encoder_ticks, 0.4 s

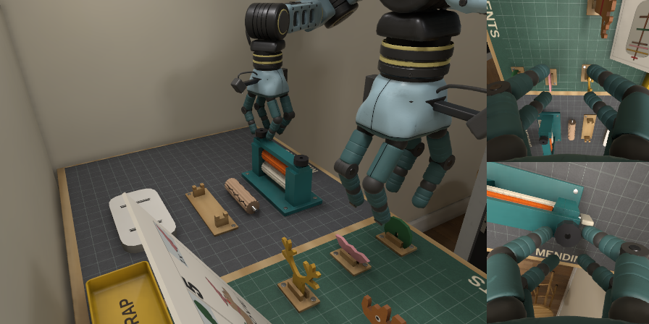R joints 26 50 -50 115 51 -92 107, 387 -212 109, 0 0 -100, 55 -84 0, 31, tips 18 -24 131, 19 23 131, -19 19 130, -19 -18 130. L joints 45 62 -63 133 -114 93 85, 336 201 191, 0 0 -100, 94 33 0, 39, tips 18 28 131, 19 -27 131, -19 -28 131, -19 28 131. Torso joints 815. Base. Camera 534 510 411, -11 -88 -46, -99 14 -3
2348,2614,1484,3352,2633,1006,3260,31,18,-24,131,19,23,131,-19,19,130,-19,-18,130,2555,2757,1336,3567,752,3109,3016,39,18,28,131,19,-27,131,-19,-28,131,-19,28,131,815,0,0,2048

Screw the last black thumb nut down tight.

2463,2645,1375,3306,2696,1061,2526,31,18,-24,131,19,23,131,-19,23,131,-19,-23,131,2556,2757,1336,3567,753,3109,3016,39,19,28,131,19,-28,131,-19,-28,131,-19,28,131,815,0,0,2048
